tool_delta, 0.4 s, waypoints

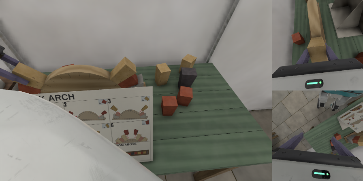R 326 131 110, 0 100 0, -82 0 57, 128. L -482 409 438, 61 79 6, 9 0 -100, 57. Base. Head 35 49. Camera 1368, 0 75 66, 100 0 0

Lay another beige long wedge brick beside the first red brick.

R499500500 L501501501500499500527 B500500500 E499500
